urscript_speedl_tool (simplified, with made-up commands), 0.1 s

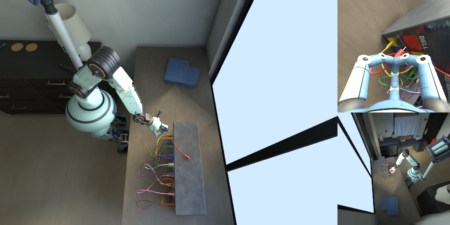R 14 1047 386, 57 82 -7, 33 -30 -90, 1, tips 0 -8 134, 6 4 130, -7 8 134. Base. Camera 1208, 4 89 45, 100 -5 0

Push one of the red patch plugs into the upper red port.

speedl(in_tool([0.000, 0.000, 0.000, 0.00, 0.00, 0.00]), a=5)
rq_move(255)
set_thumb([0.000, 0.000, 0.000])
set_index([0.000, 0.000, 0.000])
set_middle([0.000, 0.000, 0.000])
set_base([0.000, 0.000, 0.00])
